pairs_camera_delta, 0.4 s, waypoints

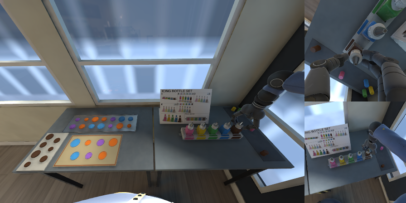R 631 164 723, 1 75 66, -56 -54 63, 37, tips 0 -30 176, 15 29 178, -15 29 178. Base. Camera 1527, -1 -75 -66

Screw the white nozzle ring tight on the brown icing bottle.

position x=+1 y=-1 z=+1 rotation rx=-0.3 ry=-31.8 rz=-27.9 grip=+1 thumb thumb_x=+0 thumb_y=-1 thumb_z=+0 index index_x=+0 index_y=+0 index_z=+0 middle middle_x=+0 middle_y=+0 middle_z=+0 | base forward=+0 left=+0 turn_left=+0.0
